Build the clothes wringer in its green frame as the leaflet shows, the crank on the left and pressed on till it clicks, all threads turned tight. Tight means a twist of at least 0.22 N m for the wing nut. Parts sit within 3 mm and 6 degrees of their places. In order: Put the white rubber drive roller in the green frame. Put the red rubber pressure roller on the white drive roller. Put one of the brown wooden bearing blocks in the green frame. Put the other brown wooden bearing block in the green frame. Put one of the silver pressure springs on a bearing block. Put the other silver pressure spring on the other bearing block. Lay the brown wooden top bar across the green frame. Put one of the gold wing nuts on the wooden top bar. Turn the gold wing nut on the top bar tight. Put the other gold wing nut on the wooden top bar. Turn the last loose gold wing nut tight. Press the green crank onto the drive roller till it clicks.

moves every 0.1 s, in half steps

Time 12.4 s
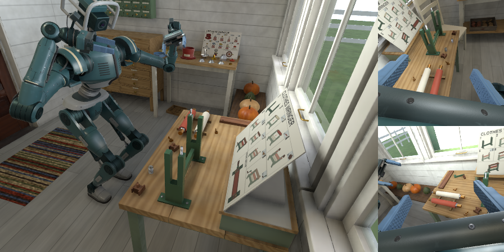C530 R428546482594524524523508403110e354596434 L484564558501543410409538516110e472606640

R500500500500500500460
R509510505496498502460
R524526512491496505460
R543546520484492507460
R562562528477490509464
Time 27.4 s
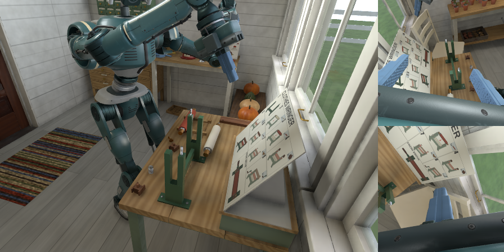C530 R531546384545585471570447452000e441533414 L533531486475543413418538542110e545574569

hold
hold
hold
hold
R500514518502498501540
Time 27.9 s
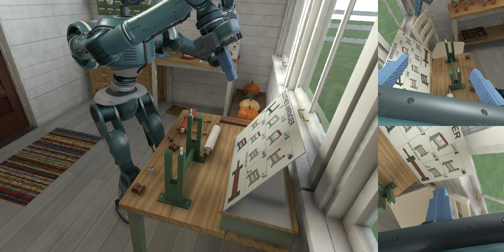C530 R531545384545585471570447452000e441533414 L533531487475543413418538542110e545574570

R503532537503496503540
R505552559505496504540
R506564578506494505540
R507572586508492506533
R507572586508492506500
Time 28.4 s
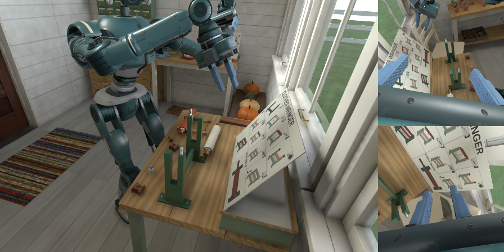C530 R533559401543587477574451454037e441541413 L533531487475543413418538542110e545574570

R507572586508492506500
R507572586506492505500
R507572586509492505500
R507572586509492505500
R505572588508492506500
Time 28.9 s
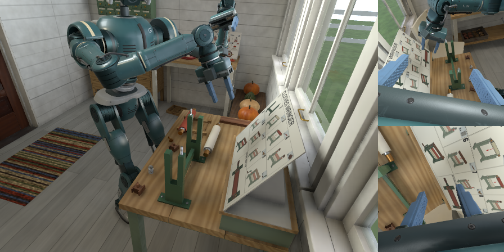C530 R535578423540590486579458456052e444552415 L533531487475543413418538542110e545574570

R505572588508492506500
R507574586508492506500
R506576583506492505500e521546528
R506578580506492505500e521546531
R504578579509492505500e517544530
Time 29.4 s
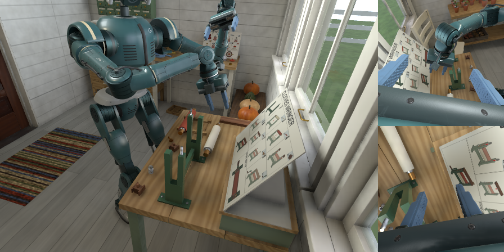C530 R537598446536593494584465460052e449563421 L533531487475543413418538542110e545574569

R503582575509492505500e516544531
R501586574509492505500e514544533
R501588571508492506500e512546536
R499588567508492506500
R497592563509492505500
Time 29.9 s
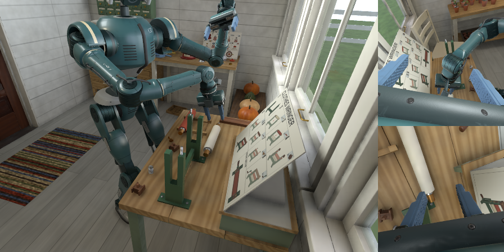C530 R537621466531595504589472463052e453574431 L533531487475543413418538542110e545574569

R498592558509492505500
R496592554509492505500
R496586549506494505500
R496566536505494504500
R498544524504496501500
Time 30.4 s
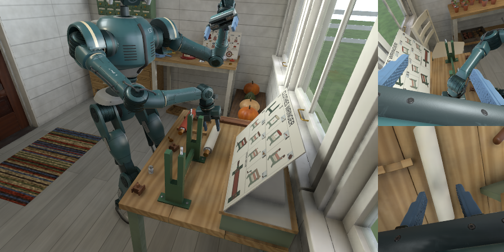C530 R537642478527596512592478467052e455584440 L533531487475543413418538542110e545574569

R500522510
hold
hold
hold
R502514501
R506528505
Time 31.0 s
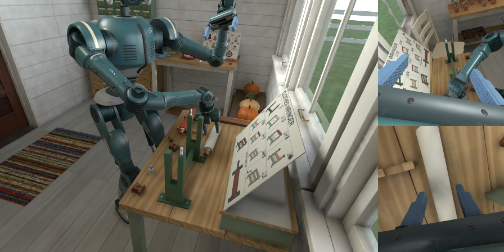C530 R537647480526596513592479468052e455586442 L533531487475543413418538542110e545574569

R508538509
R509538508
R508536506
R507530504
R507524504
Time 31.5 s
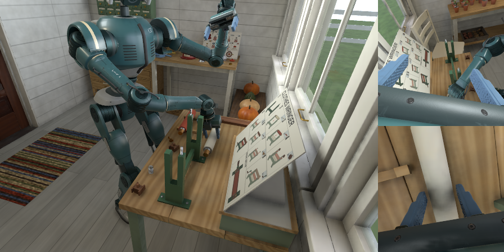C530 R539656482526596513592479468052e456588448 L533531487475543413418538542110e545574569

R506520502
R503512503
hold
R500500500
hold
R501500498502500501460
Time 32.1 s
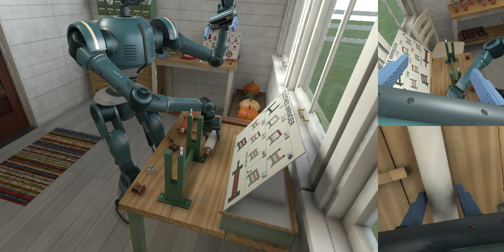C530 R539659483526596513592479468052e457589450 L533531487475543413418538542110e545574569

R500500500502500501460
R500500500500500500460
R500500500498500499460
R500500500500500500490
R500500500500500500490
R500500500500500500490
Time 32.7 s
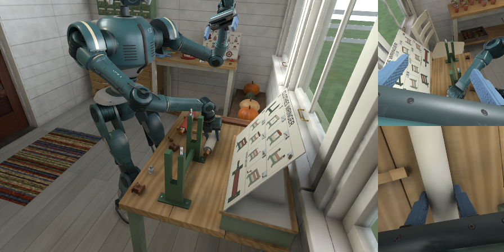C530 R539659483526596514593479468043e457589450 L533531487475543413418538542110e545574569

hold
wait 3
R500478500
R501456498
R507428498
R508414496e508474481
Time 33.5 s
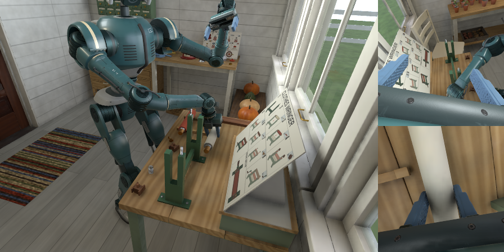C530 R539654482526596514593479468043e457586447 L533531487475543413418538542110e545574569

R515408492
R520410488
R524410486
R526408488
R523408485
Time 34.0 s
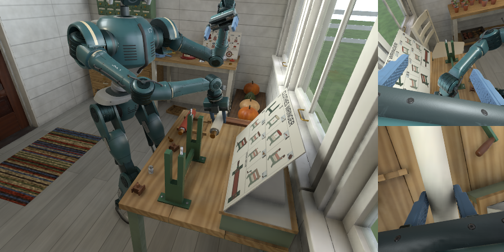C530 R545628479526596514592479468043e461576444 L533531487475543413418538542110e545574570

R515410482
R494416464
R472422443497498500500
R455430426
R448434425
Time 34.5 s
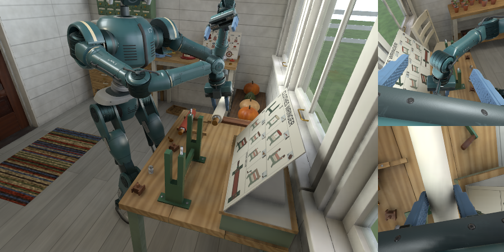C530 R542608468526596513593479469043e459566434 L533531487475543413418538542110e545574570

R445438423e450492435
R443442421500498500500e449490439
R440450416
R439456413
R438468412
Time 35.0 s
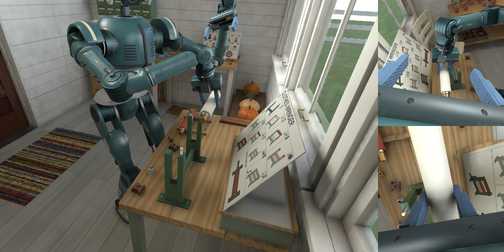C530 R528595449526596514593479470043e444563418 L533531487475543413418538542110e545574570

R436478411
R433490408499498502500
R435498409
R438500415502498501500
R445504423
